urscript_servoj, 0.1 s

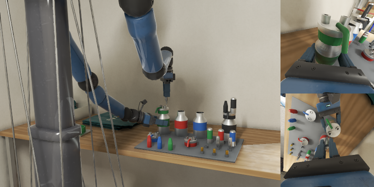R joints -16 40 67 0 -107 66, 635 -58 1075, 0 0 -100, 77 63 0, 16. L joints -11 26 30 111 -38 53, 650 -29 916, 65 -71 -26, -74 -68 1, 71. Torso joints 830. Base. Camera -775 -730 1338, 85 51 -16, 51 -86 -3
servoj([-0.2774, 0.6981, 1.1728, -0.0020, -1.8697, 1.1596]) # right
rq_move(211) # right
servoj([-0.1991, 0.4471, 0.5275, 1.9449, -0.6590, 0.9314]) # left
rq_move(63) # left
set_torso([0.830])
set_base([0.000, 0.000, 0.0000])

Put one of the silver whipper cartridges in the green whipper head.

servoj([-0.2970, 0.7207, 1.1203, -0.0022, -1.8354, 1.1766]) # right
rq_move(234) # right
servoj([-0.1996, 0.4439, 0.5345, 1.9421, -0.6577, 0.9355]) # left
rq_move(92) # left
set_base([0.000, 0.000, 0.0002])
